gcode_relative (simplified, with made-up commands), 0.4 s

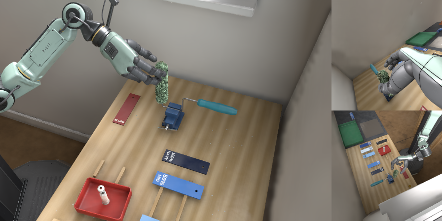R 615 59 244, 76 16 -63, 21 -98 0, 61, tips 19 16 149, 31 96 150, 8 96 149, -14 49 80. Base. Camera 611 -632 859, 3 64 -76, 100 -6 -1

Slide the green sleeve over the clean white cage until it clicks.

G91 G1 X-43.1 Y-9.3 Z41.5 A0.0 B0.0 C0.0 S59.9
